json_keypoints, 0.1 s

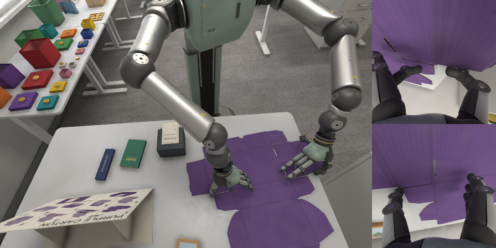R 682 -220 829, 22 15 -96, 12 98 18, 126, tips 0 -76 144, 23 74 147, 0 74 147, -23 74 147. L 739 89 809, 41 -31 -86, 28 94 -21, 44, tips 0 31 129, 23 -101 131, 0 -30 130, -23 -101 131. Base. Camera 844 -374 1566, -57 11 -81, 33 94 -11
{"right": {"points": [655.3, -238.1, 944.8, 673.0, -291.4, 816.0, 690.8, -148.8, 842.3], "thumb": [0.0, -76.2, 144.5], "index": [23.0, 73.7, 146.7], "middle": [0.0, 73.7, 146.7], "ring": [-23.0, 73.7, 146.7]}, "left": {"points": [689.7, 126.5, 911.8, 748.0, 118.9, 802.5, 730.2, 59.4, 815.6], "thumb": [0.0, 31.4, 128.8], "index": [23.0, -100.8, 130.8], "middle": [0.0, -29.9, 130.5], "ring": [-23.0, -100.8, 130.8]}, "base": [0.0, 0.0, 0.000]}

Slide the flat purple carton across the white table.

{"right": {"points": [644.8, -213.9, 943.3, 661.3, -260.7, 814.5, 674.0, -127.5, 839.8], "thumb": [0.0, -70.6, 146.3], "index": [23.0, 73.6, 146.8], "middle": [0.0, 73.6, 146.8], "ring": [-23.0, 73.6, 146.8]}, "left": {"points": [669.6, 151.0, 910.8, 721.5, 147.5, 797.8, 706.0, 84.9, 811.9], "thumb": [0.0, 33.9, 129.8], "index": [23.0, -103.1, 128.6], "middle": [0.0, -30.1, 130.5], "ring": [-23.0, -103.1, 128.6]}, "base": [0.1, -0.1, 0.000]}
